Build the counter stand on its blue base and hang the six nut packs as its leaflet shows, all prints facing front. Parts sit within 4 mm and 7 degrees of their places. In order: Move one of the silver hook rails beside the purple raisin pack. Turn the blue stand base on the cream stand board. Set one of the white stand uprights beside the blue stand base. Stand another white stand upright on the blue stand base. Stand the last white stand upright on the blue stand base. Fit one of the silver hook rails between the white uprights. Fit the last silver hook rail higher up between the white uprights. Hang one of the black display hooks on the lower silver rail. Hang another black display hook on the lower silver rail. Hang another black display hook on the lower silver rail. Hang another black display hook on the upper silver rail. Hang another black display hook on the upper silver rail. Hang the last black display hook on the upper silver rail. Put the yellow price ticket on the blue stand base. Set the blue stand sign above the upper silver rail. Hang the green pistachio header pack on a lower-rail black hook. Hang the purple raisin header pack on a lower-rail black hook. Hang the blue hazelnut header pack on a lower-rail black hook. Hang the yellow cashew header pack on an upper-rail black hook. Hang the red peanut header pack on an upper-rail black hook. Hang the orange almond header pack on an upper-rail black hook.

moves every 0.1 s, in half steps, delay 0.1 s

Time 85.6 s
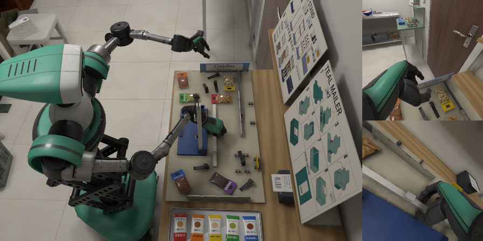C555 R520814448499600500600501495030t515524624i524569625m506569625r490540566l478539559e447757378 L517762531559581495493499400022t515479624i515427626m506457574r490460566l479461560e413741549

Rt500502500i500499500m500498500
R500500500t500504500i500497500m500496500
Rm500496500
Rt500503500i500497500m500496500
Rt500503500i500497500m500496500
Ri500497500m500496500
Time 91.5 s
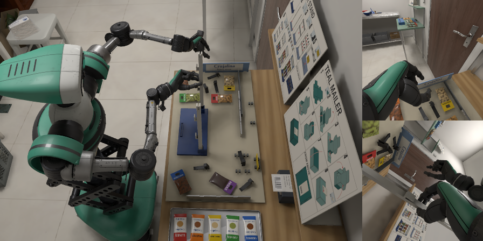C555 R505760481600500493507500600011t515534624i523560625m506560625r490543556l478542550e449753377 L517762531559581495493499400022t515479624i515427626m506457574r490460566l479461560e413741549

R500498500
hold
R500502500499500498500
R500508500495498498500
R500514500
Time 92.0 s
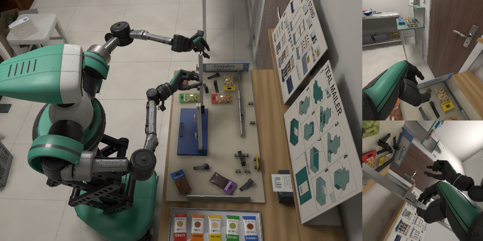C555 R505760481600499494506501600011t515534624i523560625m506559625r490543556l478542550e449753377 L517762531559581495493499400022t515479624i515427626m506457574r490460566l479461560e413741549

R500516500497498499500e495514498
R500516500e491524500
R500516500e491526500
R499514498e494520501
hold
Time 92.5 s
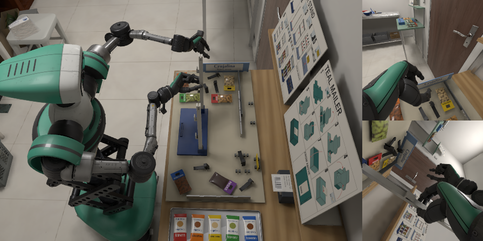C555 R505765481600499495505503600011t515534624i523560625m506559625r490543556l478542550e447758377 L517762530558581495493499400022t515479624i515427626m506457574r490460566l479461560e413741549

R500498500
hold
hold
R498514501
R498528501501500502500
R498534501
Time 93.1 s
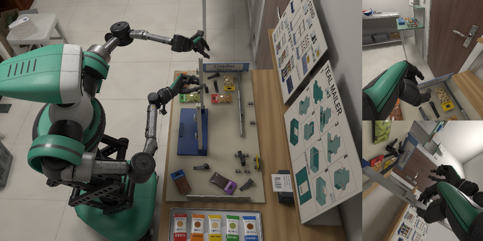C555 R505769482600500495505502600011t515534624i523560625m506559625r490543556l478542550e446760377 L517762530559581495493499400022t515479624i515427626m506457574r490460566l479461560e413741549

R498530501
R498518501
hold
hold
hold
Rt500509498i500495499m500495498
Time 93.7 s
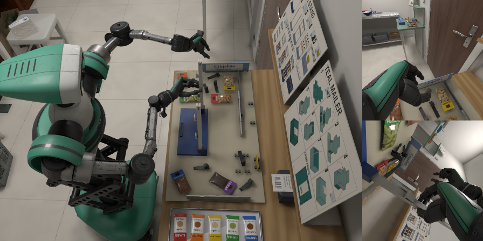C555 R504772482600500495505502600011t514534624i523560625m506559625r490543556l478542550e445762377 L517762530559581495493499400022t515479624i515427626m506457574r490460566l479461560e413741549

R498500501t501500500i501500500m500499500
Rt500499500i500501500m500501500
R497500499t500499500i499502500m500502500
R497498499t500499500i499503500m500503500
R493498499t500498500i500503500m500503500
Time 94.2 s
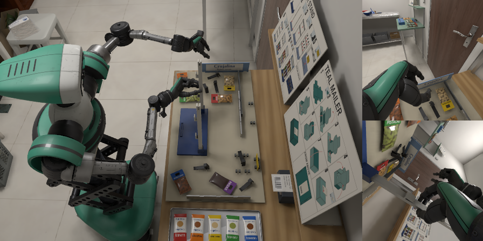C555 R504772482600500495505502600016t514531624i523562625m506562625r490543556l478542550e445762377 L517762530559581495493499400022t515479624i515427626m506457574r490460566l479461560e413741549

R468498501t500496500i500504500m500505500r500498504l500499503e488524498
R444500502i501504500e482534499
R444500501t501497500r500498507l501498506
R456498495497496499500m500502500r500500504l501499503
R472502480490488498500r500500504l501498503
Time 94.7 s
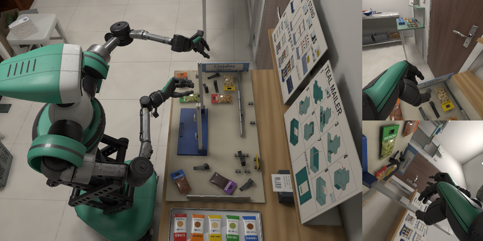C555 R492772482600499498502504600025t515527624i524567625m506567625r490541562l479540556e443767376 L516762531559581495493499400022t515479624i515427626m506457574r490460566l479461560e413741549

R482502464483482496500r500500502l501499503
R488502453481476495500r500500502
R488502448479472496500r500500502l500500502
R489502446477472497500
R489502446477472497500r500499501l500500501
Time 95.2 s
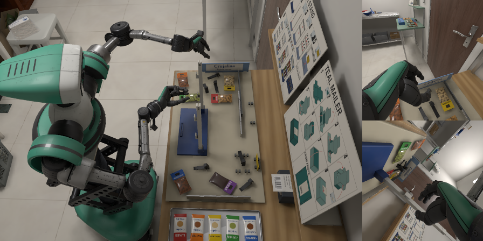C555 R488773469598498522480524595026t515527624i524567625m506568625r490541565l479539559e445759355 L517762530559581495492499400022t515479624i515427626m506457574r490460566l479461560e413741549

R492502447477470497500e501430421
R494502446477470497500
R496502445475472498500
R497502447475472498500
R496502450475472498500
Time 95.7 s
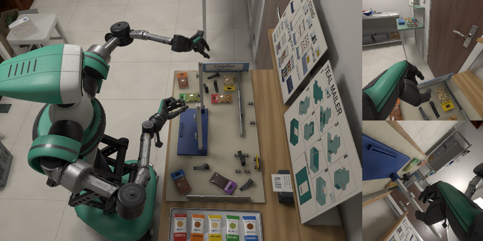C555 R485774455588503547457544579026t515527624i524567625m506568625r490540566l479539560e443739336 L517762530559581495493499400022t515479624i515427626m506457574r490460566l479461560e413741549

R497502449475472498500
R500502450475472498500
R502500449474472500500
R504500450474472500500
R507500451474474500500
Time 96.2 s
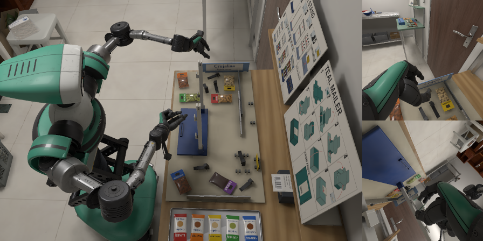C555 R484775443573514567440560552026t515527624i524567625m506568625r490540566l479539560e437713331 L517762530559581495493499400022t515479624i515427626m506457574r490460566l479461560e413741549

R508500453472474501500
R510500452472474501500e481426526
R511500454472474501500
R511500456472474501500
R514498457470476502500
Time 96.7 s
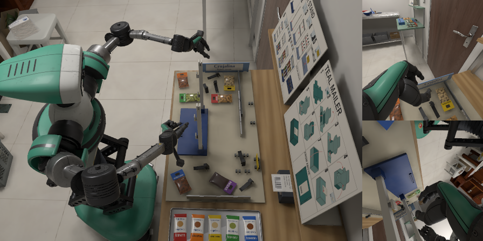C555 R485776432556531577431568523026t515527624i524567625m506568625r490540566l479539560e432695336 L517762530559581495493499400022t515479624i515427626m506457574r490460566l479461560e413741549

R515498459470476502500e495472524
R516498461470476502500e503494512
R516500461470476502500e507500510
R517500460470476502500e511506510
R518502462472476501500e515514509
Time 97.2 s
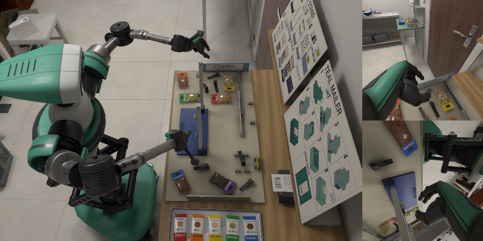C555 R488776419535555576428568485026t515527624i524567625m506568625r490540566l479539560e433693340 L517762530559581495493499400022t515479624i515427626m506457574r490460566l479461560e413741549

R518504462472476501500e517518510
R520504461472476501500e519522509
R522504460471476499500e520522511
R524506459471476499500e521524513
R524508459471476499500e521526513
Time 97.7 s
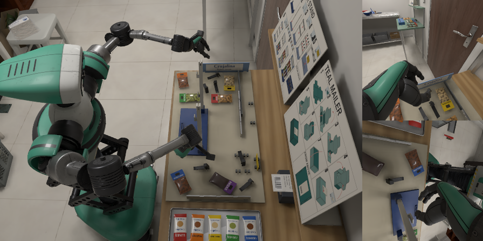C555 R493778409520572567434560455026t515527624i524567625m506568625r490540566l479539560e437699342 L517762530559581495493499400022t515479624i515427626m506457574r490460566l479461560e413741549

R526508458471476499500e522528515
R528510459472474497500e522530515
R529512457472474497500e519524518
R529514457472476497500
R531516456472476497500e516514526
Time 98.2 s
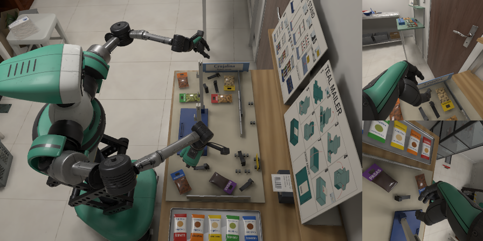C555 R501783395506588547451544424026t515527624i524567625m506568625r490540566l479539560e443705347 L517762530559581495493499400022t515479624i515427626m506457574r490460566l479461560e413741549

R533516455472474497500e516522521
R534518453472474497500
R536522452474476496500
R537520454474474496500e513522516
R534524453472474495500e512526517
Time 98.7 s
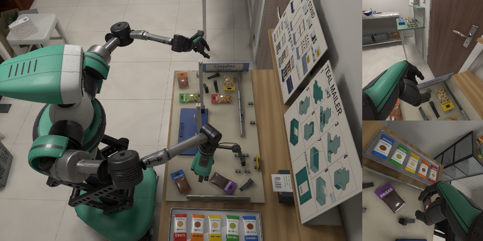C555 R509788382500596527471525408026t515527624i524567625m506568625r490540566l479539560e447711352 L517762530559581495493499400022t515479624i515427626m506457574r490460566l479461560e413742549

R534528453472474495500e511526515
R536532452474474496500e512532512
R533544455475476498500e512546508
R529546466481480495500e508540503
R518544477488486497500e507532506
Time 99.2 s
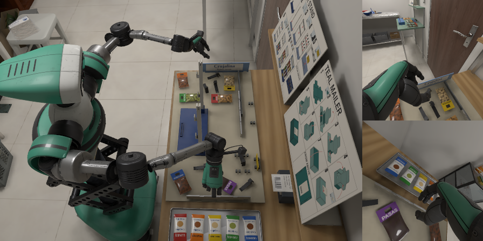C555 R519799368499600502494502400026t515527624i524567625m506568625r490540566l479539560e449720355 L517762530559581495493499400022t515479624i515427626m506457574r490460566l479461560e413741549

R508526488493494499500e502518506
R501508497
hold
hold
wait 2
R497522499e500518496
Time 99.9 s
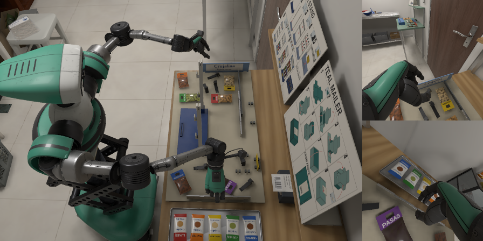C555 R519801367499600500496500400026t515527624i524567625m506568625r490540566l479539560e450723356 L517762530559581495493499400022t515479624i515427626m506457574r490460566l479461560e413741549

R497544499499502498500t500506499i500498499m500497499r500500499l500500499e504538498
R499548498t500502500i500498500m501498500r500500501l500501500e503538503
R500540500t500503500m500498500r499500500
R500522500500500500500t501510497i499495499m500495498r500500498l500501498
R498506501t500499500i500501500m500499500r500501500l500499500
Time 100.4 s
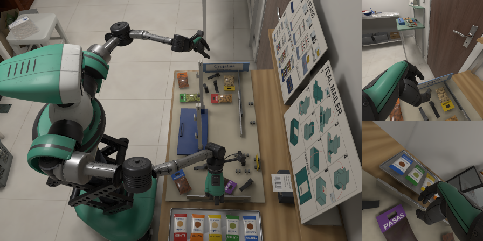C555 R519812367500600500495500400018t515532624i524564625m506564625r490540565l478540559e451731357 L517762530558581495493499400022t515479624i515427626m506457574r490460566l479461560e413741549

Rt500506498i500497499m500497499r500500499l500500499
Rt499495502i501501501m500502502r500500501l501499501
Rt500501500i500499500m500499500l501500500
Rt500499502i500498501m500497501r500500501l500500501
Rt500502500i500496500m500496500l500500501
Rt500502501m500496501
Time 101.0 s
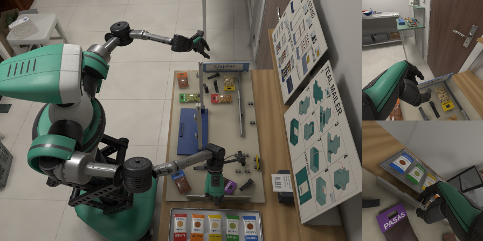C555 R519812367500600500495500400014t515533624i524562625m506562625r490540566l479539559e451731357 L517762530559581495493499400022t515479624i515427626m506457574r490460566l479461560e413741549

Rt500504500i500495500m500495500
Ri500496500m500495500
Rt500504500i500496500m500494500
Rt500504500i500495500m500495500
Rt500499500i500495500m500500499
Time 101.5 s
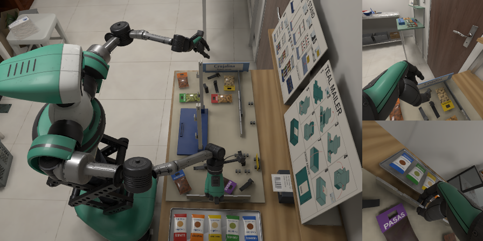C555 R519811367500600500495500400004t515536625i524555625m506555626r490540566l479539560e451731357 L517762530559581495493499400022t515479624i515427626m506457574r490460566l479461560e413741549

R500500500m500501499
Rt500509498i499498499m500495498r500500499l500500499
Rt501517495i498496498m500492497r500500497l501500497
R500496500t502521493i498494497m499490496
R500470500i498492497r500500497l501501497
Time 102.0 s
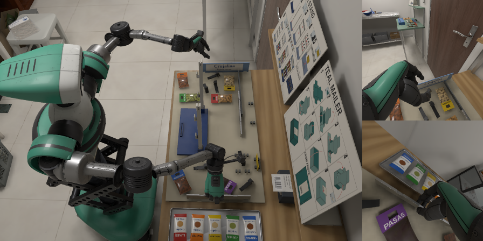C555 R519811367500600500495500400001t515538625i524554626m507554626r490540564l479539557e451730357 L517762530559581495493499400022t515479624i515427626m506457574r490460566l479461560e413741549

R500442500i498491496m499489495r500500497l501500497
R497436499
R491444500501496502500r500500497l500500498
R474450505502486504500
R455452511503478507500r500501497l500500498
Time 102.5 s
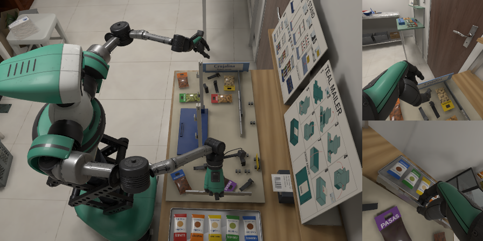C555 R516797368499600501499501400001t515538625i524554625m507554626r490540560l479539554e448721351 L517762531559581495493499400022t515479624i515427626m506457574r490460566l479461560e413741549

R438450512504470509500
R429446513504466509500r500501498l500501498
R428444516507464510500
R429446518507462510500
R432446519507462510500i498492497r499501499l500501499
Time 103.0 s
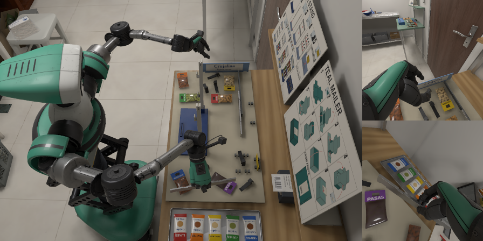C555 R498783372490599504531506405001t515538625i524554625m507554626r490541557l479540552e438708336 L517762530559581495493499400022t515479624i515427626m506457574r490460566l479461560e413741549

R435446522508464508500
R439446524511464504500
R442446527512464503500r500501499l500501500e455474463
R451448537512464502500
R460454548511462500500
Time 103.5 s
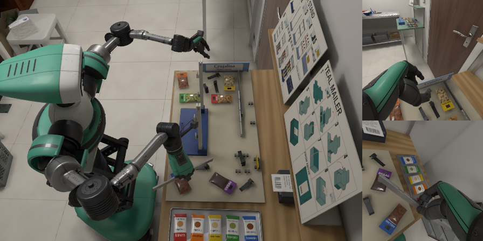C555 R482769379485599508561515422001t515538625i523555625m507553626r490543556l478542551e427701325 L517762530559581495493499400022t515479624i515427626m506457574r490460566l479461560e413741549

R475464568507462497500
R487476584504464494500
R499486598501464493500
R505494607500466491500e537482565
R510500609500468489500e538484573
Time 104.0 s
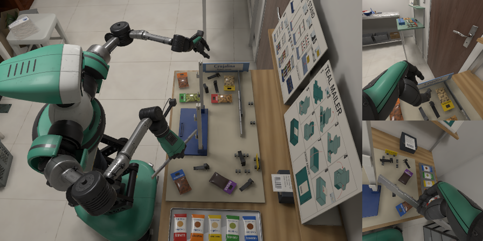C555 R479763400488599507583514445001t516538625i523554625m507553626r490543556l478542551e432697335 L517762530559581495493499400022t515479624i515427626m506457574r490460566l479461560e413741549

R517502608499470487500i499492497m498489494e538490577
R518504606497472488500
R519506605497472488500
R521508604497472488500
R524508601497474488500
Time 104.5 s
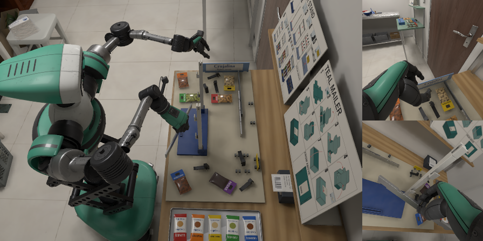C555 R484764432498600501596502473001t516538625i524554625m507553626r490543556l478542551e441696357 L517762530558581495493499400022t515479624i515427626m506457574r490460566l479461560e413741549

R525510598499476487500
R528510590499476487500
R529510568499482492500
R533510540499488494500
R541510515
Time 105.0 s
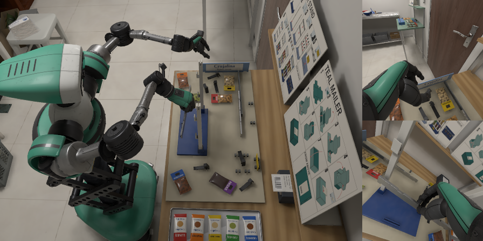C555 R492767453506600499599494492001t516538625i524554625m507553626r490543556l478542551e445701374 L517762531559581495493499400022t515479624i515427626m506457574r490460566l479461560e413741549

R544512501
R529506496
R510502498
hold
hold
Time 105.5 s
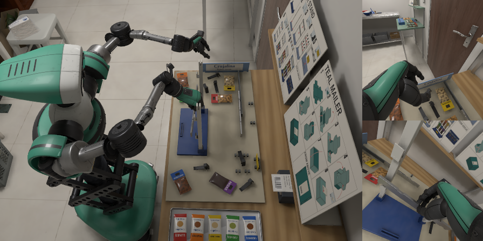C555 R498769453506600499599494492001t516538625i524554625m507553626r490543556l478542551e446703375 L517762530559581495493499400022t515479624i515427626m506457574r490460566l479461560e413741549

R506494499498494496500
R515492500496488495500
R519498498
R519504498499496498500t501517494i499493498m499488494
R511510500
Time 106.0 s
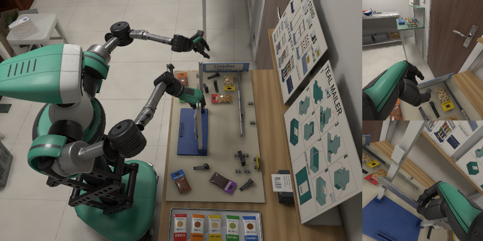C555 R502769452509600497600491498001t516538625i524554625m507553626r490543556l478542551e446704375 L517762530559581495493499400022t515479624i515427626m506457574r490460566l479461560e413741549

R504514500500500500500
R500518500
R500518500499500503500
R500518500501500508500
R500518500502500510500t500518493i498495497m496488493
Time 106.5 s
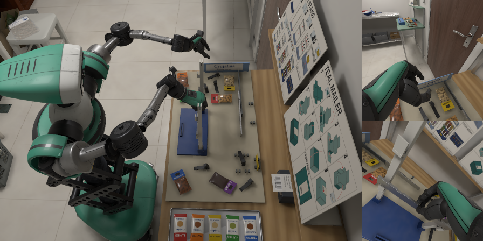C555 R503774453506600498600494498001t516537625i524554626m509553626r490543556l478542551e447706375 L517762531559581495493499400022t515479624i515427626m506457574r490460566l479461560e413741549

R499520498501500508500
R497520499500500504500
R498510501i499494498m499489494
hold
hold
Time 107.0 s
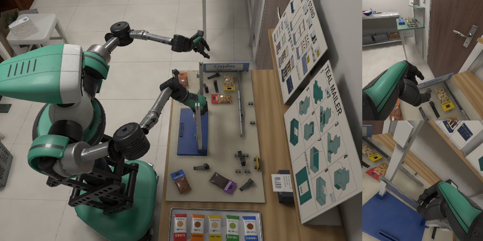C555 R502778453502600498600498498001t515538625i524554625m505553625r490543556l478542551e448709376 L517762530559581495493499400022t515479624i515427626m506457574r490460566l479461560e413741549

hold
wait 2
Lt500501500i500499500m500499501
Lt500508502i501491502m500499510
Lt500519501i504481501m499487534
Lt500525500i506476500m497456548
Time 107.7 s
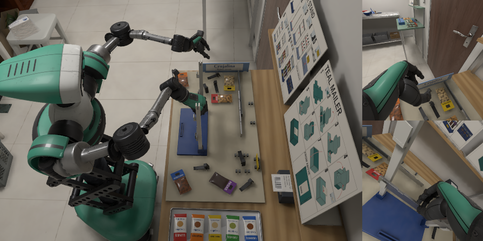C555 R502778453502600498600498498001t515538625i524554625m505553625r490543556l478542551e448709376 L517762530559581495493499400044t515491626i517413627m505452597r490460566l479461560e413741549

Lt500525497i507478497m500443539
Li505486497m501456516
Li503494498m502477501
Lm501489499
hold
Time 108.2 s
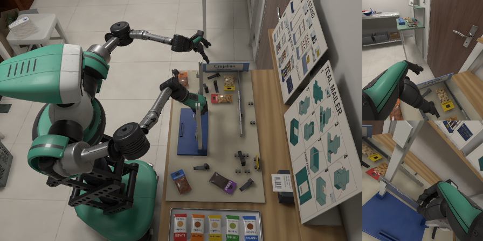C555 R502778453502600498600498498001t515538625i524554625m505553625r490543556l478542551e448709376 L517762530559581495493499400096t515512623i523397625m506395625r490460566l479461560e413741549

hold
hold
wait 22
Rt501510497i499497499m500493497 L508500492502512499500t500490501i500504500m500506500
Rt500501500i500499500m500499500 L515500485504524500500t500485501i500509500m500511500
R498498501t500499500i500501500m500501500 L522502480505532502500t500485501i500509500m500513501
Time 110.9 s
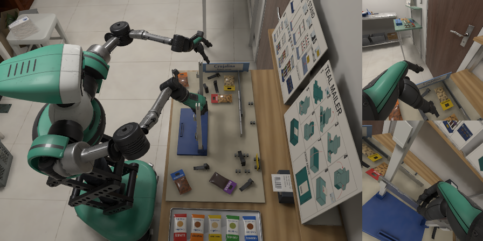C555 R502778453502600498600498498003t515536625i524555626m506553626r490543556l478542551e448709376 L519762528557581490481501402082t515500624i523405627m506402625r490460566l479461560e413741549

R497496499t500499500i500502500m500502500 L527504477505536502500t500487500m500513500
R497496499t500499499i500503499m500502499 L530506474504538500500t500487500i500507499m500512500
R498490501t500498500i500503500m500502500 L532510473504538500500t500486500i500510500m500512500
R498466501t500495500i500506500m500507500r500498502l500499501 L535514470506538499500t500487500i500510500m500512500
R499442498t500496500r500498506l501498505 L538518468506536499500t500490500i500511500m500512500
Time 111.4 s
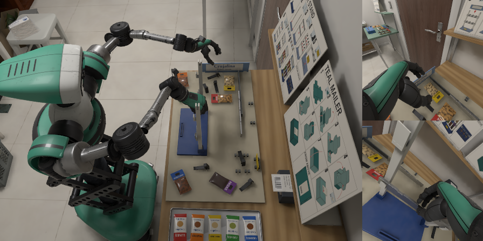C555 R502772453502600498600498498012t515532625i524560625m506559626r490541557l478541552e448707375 L528765520550583475448506415047t515481624i523418626m506421625r490460566l479461560e413742548

R496444495502502499500r500500505l500499503 L546526460506538499500t500491500i500511500m500512500
R490458491503504497500r500500503l501499505 L553534457508538499500t500492500i500512500m500512500e533518481
R472472480506510493500r500500502l501499504 L562548451508534499500t500498500i500512500m500505500e545524472
R454480465508518488500m501500500r500500502 L567558445508532499500t500497500i500507500m500505500e553530462
R437486455510524483500r500500502l500499502 L563560435509532500500i500502499m500502499
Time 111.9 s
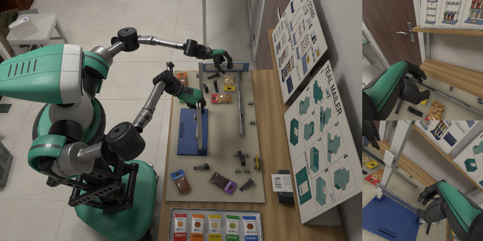C555 R495763447510599503599491488016t515531625i524562625m506562626r490541563l479539558e445700369 L544778506540585466423512438025t515473624i523434626m506434625r490460566l479461560e424748542

R429490448513528479500r500500502l500500502e483474457 L556554432510532502500t501489497i500504498m500507498r500500498l500499498
R430496445515528478500r500500502 L544544431511534506500t500499500i500501500m501500500r500499500l500499500
R441500445515528480500r500500502 L533534431512534508500t501493498i500505499m500503499r500500499l500500499
R459506446514530483500r500499501 L521524434510534509500t499503501i500499501m500498501r500500501l500500501
R475510448514530483500r500499501 L513520435511534510500t500497500i500501500m500502500
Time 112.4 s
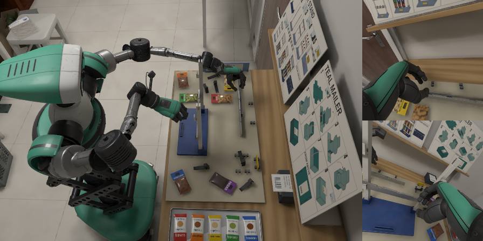C555 R480763433531594511588476460016t515531625i524562625m507562626r490541566l478539560e441694359 L552788488523591465406511467016t515468623i523437625m506437625r490460566l479461559e437753529

R494516446516530482500 L510516437512534512500t499504501i500498501m500498501
R511520445518530481500 L505518437512534512500
R526526445519528483500 L505520437511534510500
R538528446520528485500 L504528439511534510500
R549532448520528485500 L503538453510526509500
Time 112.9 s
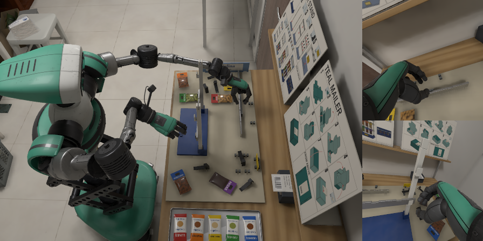C555 R487769418550585516569472433016t515531625i524562625m507562626r490540566l478539560e441698353 L553795471502596471400502499020t515470624i523436626m506435625r490460566l479461560e447752516

R558534448519528483500 L502544469507516506500
R558534447519530483500 L500528485503508503500
R550530445520530485500
R541528443520528485500
R535526441519528483500
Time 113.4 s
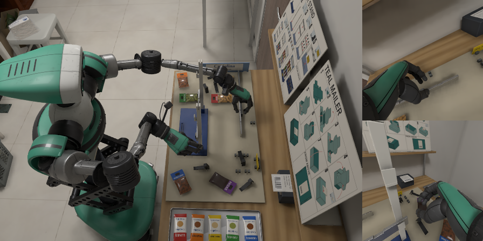C555 R501776405565575516547477415016t515531625i524562625m507562626r490540566l478539560e444708347 L553800468499596474400500505020t515471624i523436626m506435625r490460566l479461560e449754511

R531526441519530483500 L500500500
R525524441519530483500
R519520439519528483500
R515520439519528483500
R510520439519530483500 L498498501
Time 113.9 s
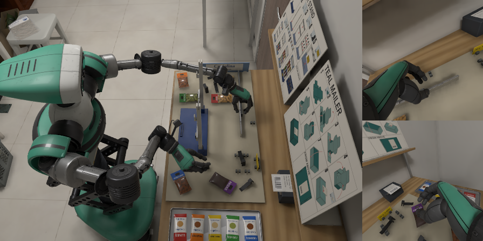C555 R508783386580559507516490402016t515531625i524562625m507562626r490540566l478539560e444716341 L553800468499596474400500504020t515471624i523436626m506435625r490460566l479461560e449754511

R507516440517528484500
R502514449514524487500
R501510462511518491500e496508491
R500504480507510495500e498502496
hold
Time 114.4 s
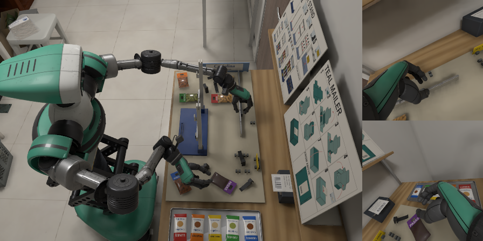C555 R509786376586551499499500400016t515531625i524562625m507562626r490540566l478539560e443720337 L553800468499596474400500504020t515471624i523436626m506435625r490460566l479461560e449753511

hold
hold
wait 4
L499498498
hold
hold
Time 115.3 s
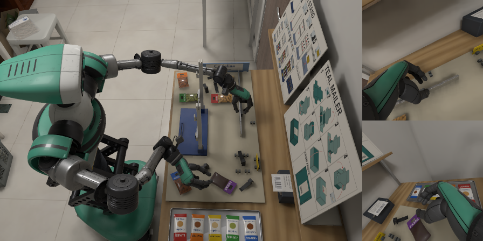C555 R509785376586551499499499400016t515531625i524562625m507562626r490540566l478539560e443721337 L553800468499596474400500504020t515471624i523436626m506435625r490460566l479461560e449754511

hold
L498524501499502498500e498504501
L497548499499504498500
L498554501
L497544499
